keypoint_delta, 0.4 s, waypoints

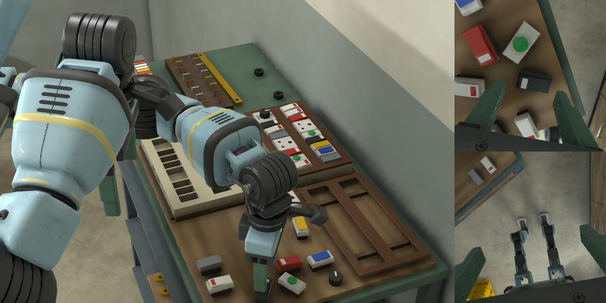R -156 575 700, 0 100 0, -7 0 -100, 110. L 52 859 786, -1 100 -1, -27 -1 -96, 56. Base. Camera 934, -1 60 80, 100 2 0

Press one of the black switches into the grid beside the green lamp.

R500500501 L501500497503500500501500500
